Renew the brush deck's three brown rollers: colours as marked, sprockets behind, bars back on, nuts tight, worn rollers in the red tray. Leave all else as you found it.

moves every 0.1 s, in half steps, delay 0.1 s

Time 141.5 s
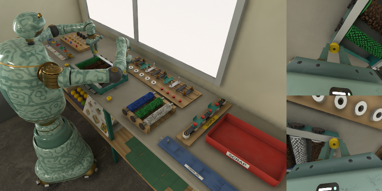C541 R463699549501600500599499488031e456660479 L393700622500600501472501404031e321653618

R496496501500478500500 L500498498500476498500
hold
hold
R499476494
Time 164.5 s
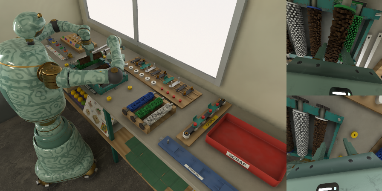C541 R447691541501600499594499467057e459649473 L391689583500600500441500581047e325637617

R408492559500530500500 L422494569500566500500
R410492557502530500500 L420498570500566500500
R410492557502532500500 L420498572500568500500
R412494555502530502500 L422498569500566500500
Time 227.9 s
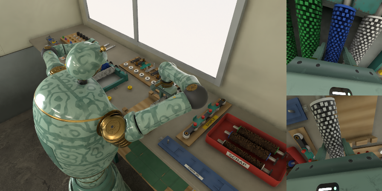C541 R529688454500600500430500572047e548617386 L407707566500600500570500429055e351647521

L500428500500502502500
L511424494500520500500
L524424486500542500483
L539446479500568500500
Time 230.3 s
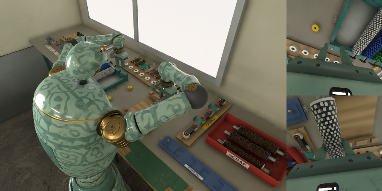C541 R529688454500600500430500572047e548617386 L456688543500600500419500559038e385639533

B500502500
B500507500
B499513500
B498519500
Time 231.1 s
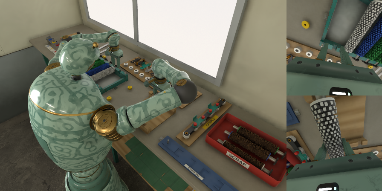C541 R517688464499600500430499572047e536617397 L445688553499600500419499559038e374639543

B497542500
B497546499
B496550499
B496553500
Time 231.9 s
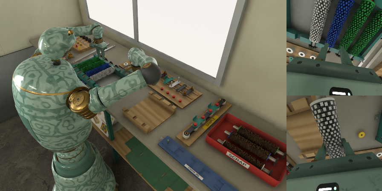C541 R484688495500600500431500572047e503617427 L411688583500600500419500559038e340639574

B496559500
B496558500
B496556500
B496554499
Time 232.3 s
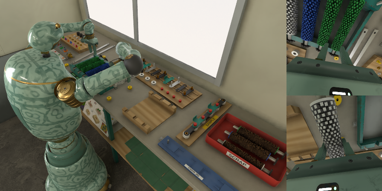C541 R464688512500600500431500572047e484617444 L392689601500600500419500559038e321639591

B496553499
B496550500
B497546500
B497542500
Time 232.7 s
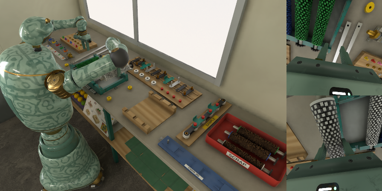C541 R448688527500600500431500572047e467617459 L376689616500600500419500559038e305639606

B497539500
B498533500
B498529500
B498524500
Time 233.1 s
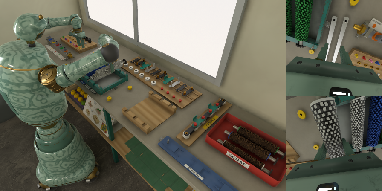C541 R437688538500600500431500572047e456617469 L364689626500600500419500559038e294639617

B499518500
B499512500
B499507500
hold
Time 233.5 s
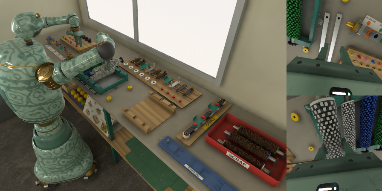C541 R432688541500600500431500572047e451617473 L360689630500600500419500559038e289639621

hold
hold
R500524498
R498550498
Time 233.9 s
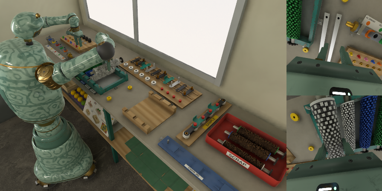C541 R432690541500600500431500572047e452618474 L360688630500600500420500559038e289639621

R498556500
R498546500500498500500
R498526498
hold
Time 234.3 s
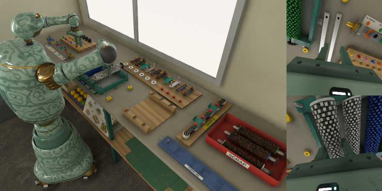C541 R432700542500600500430500571047e453624476 L360689630500600500419500559038e289639621

hold
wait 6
R498498500
R498504498500502498500
R498508498
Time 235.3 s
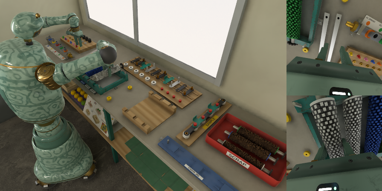C541 R432701542500600500430500572047e453624476 L360688630500600500419500559038e289639621

R498508498
R498506498
R498506498
R498508498
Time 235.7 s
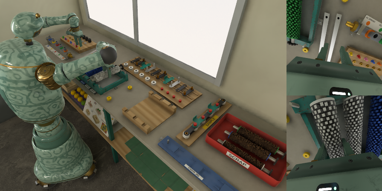C541 R432703541500600500431500572047e453626476 L360688630500600500419500559038e289639621

R500508500
R500506500
R498506498
R498508498
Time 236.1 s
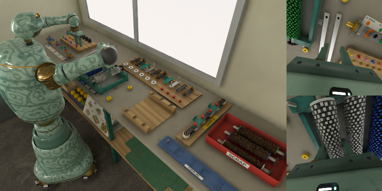C541 R432705541500600500431500572047e453627477 L360688630500600500419500559038e289639621

R500508498
R500508500
R500508500
R498506498
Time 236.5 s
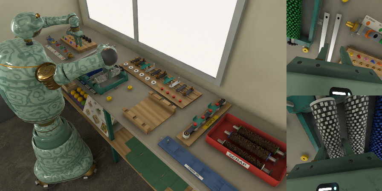C541 R432708541500600500431500572047e454629477 L360688630500600500419500559038e289639621

R498506498
R498508498
R498510500
R498492502
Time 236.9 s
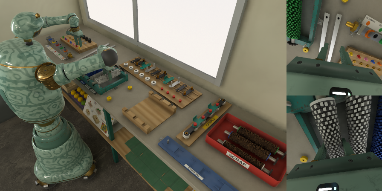C541 R432710541500600499430500572048e454630478 L360688630500600500420500559038e289639621

hold
hold
hold
hold
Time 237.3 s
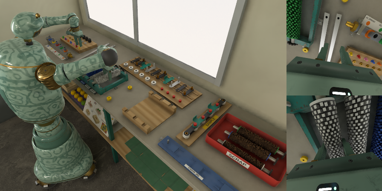C541 R432709541500600500431500573047e454629478 L360688630500600500419500559038e289639621

hold
R498480500
R498464500502498500500
R498458498
R500462498
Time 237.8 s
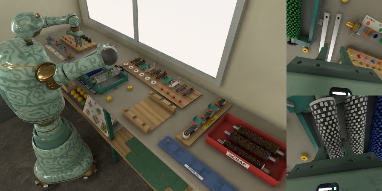C541 R432705541500600500431500572047e453626476 L360688630500600500419500559038e289639621

R498476498
hold
hold
hold
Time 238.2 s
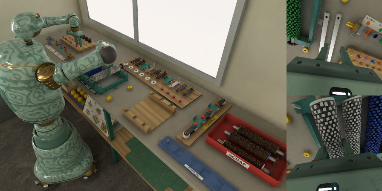C541 R432701541500600500431500572047e453624476 L360688630500600500419500559038e289639621

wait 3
R502500500
R502506498
R502508498500502502500
R500506498
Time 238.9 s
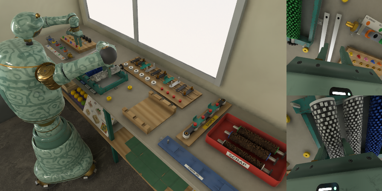C541 R432703541500600500431500572047e453625476 L360688630500600500419500559038e289639621

R500506500500500500500
R500508500
R500508500
R498506498
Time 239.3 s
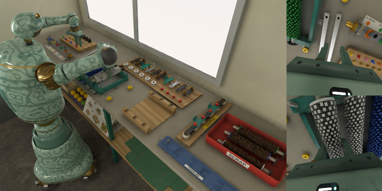C541 R432705541500600500431500572047e453627476 L360688630500600500419500559038e289639621

R498506498
R500506498
R500508500
R500508500
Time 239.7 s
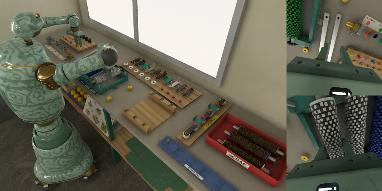C541 R432707541500600500431500572047e454628477 L360688630500600500419500559038e289639621

R498508498
R498506498
R500506498
R500508498
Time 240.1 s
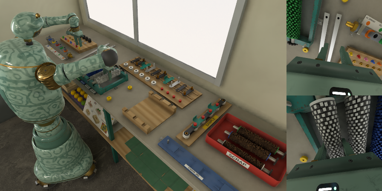C541 R432709541500600500431500572047e454630477 L360688630500600500419500559038e289639621

R500508500
R498508500
R498508500
R498508498
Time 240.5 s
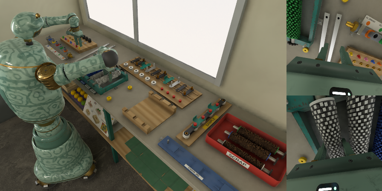C541 R432711541500600501430500572047e454631477 L360688630500600500420500559038e289639621

R498510498
R496510499
R500498500500500500500
R498498500
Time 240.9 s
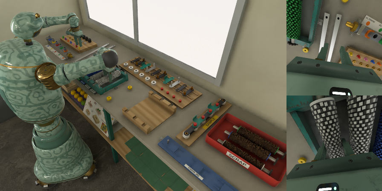C541 R432712541501600501431500572047e454631477 L360688630500600500419500559038e289640621

hold
R498498498
hold
hold
R498500498498502502510 L498518498
